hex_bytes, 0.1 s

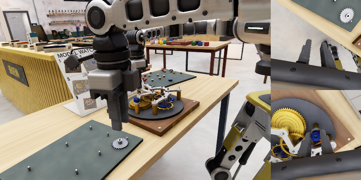R -5 265 760, 0 100 0, -25 0 97, 20. L -47 196 334, 0 100 0, 39 0 92, 22. Base. Camera 363, -3 36 93, 100 7 0

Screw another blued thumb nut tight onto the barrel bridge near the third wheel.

7FE802804802800AA8FFF800800800800800800CC5800800800
